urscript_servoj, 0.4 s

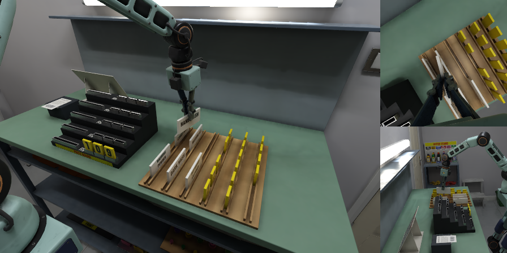R joints -10 31 -34 94 21 51 -14, 572 -148 162, 16 -6 -98, -28 -96 1, 7. Torso joints 372. Base. Camera -7 -391 505, 78 32 -53, 39 -92 1
servoj([-0.1747, 0.5463, -0.5910, 1.6352, 0.3729, 0.8925, -0.2470])
rq_move(242)
set_torso([0.372])
set_base([0.000, 0.000, 0.0000])

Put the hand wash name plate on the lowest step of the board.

servoj([-0.4980, 0.4278, -0.7108, 1.7902, 0.2580, 0.8837, 0.2438])
rq_move(255)
set_base([0.000, 0.000, -0.0001])
